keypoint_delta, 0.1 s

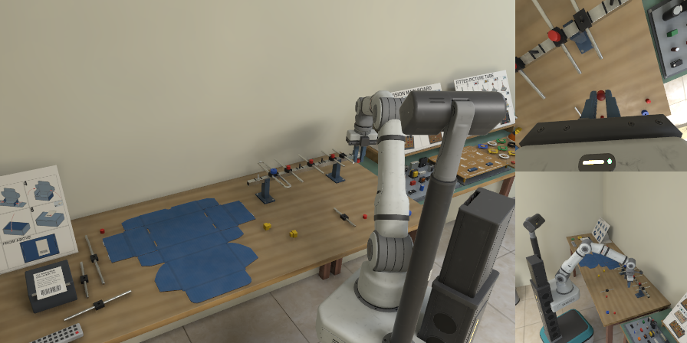R 424 845 1600, 0 100 0, 99 0 11, 15. Base. Camera 1003, 1 49 87, 100 -2 0

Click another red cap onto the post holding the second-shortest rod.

R484489554509500501493499500 B500500500
